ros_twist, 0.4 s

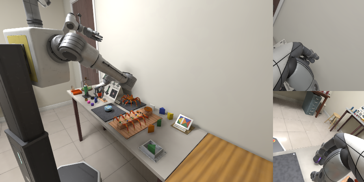R 465 26 96, -8 -3 -100, -42 91 1, 24, tips 15 31 134, 26 71 135, 7 71 135, -11 43 71. L 573 72 633, 46 -84 -29, -79 -53 31, 104, tips 9 10 133, 25 -112 135, 6 -113 135, -11 -113 131. Base. Camera -318 -827 570, 81 47 -35, 51 -86 2

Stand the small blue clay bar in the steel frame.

right_twist: {linear: {x: 0.080, y: 0.206, z: -0.019}, angular: {x: 0.02, y: -0.13, z: -0.26}}
right_gripper: {position: 0.024}
right_thumb: {thumb_x: 0.000, thumb_y: 0.000, thumb_z: 0.000}
right_index: {index_x: 0.000, index_y: 0.000, index_z: 0.000}
right_middle: {middle_x: 0.000, middle_y: 0.000, middle_z: 0.000}
right_ring: {ring_x: 0.000, ring_y: 0.000, ring_z: 0.000}
left_twist: {linear: {x: 0.000, y: 0.001, z: 0.000}, angular: {x: 0.00, y: 0.00, z: 0.00}}
left_gripper: {position: 0.104}
left_thumb: {thumb_x: 0.000, thumb_y: 0.000, thumb_z: 0.000}
left_index: {index_x: 0.000, index_y: 0.000, index_z: 0.000}
left_middle: {middle_x: 0.000, middle_y: 0.000, middle_z: 0.000}
left_ring: {ring_x: 0.000, ring_y: 0.000, ring_z: 0.000}
cmd_vel: {linear: {x: 0.000, y: 0.000}, angular: {z: 0.000}}
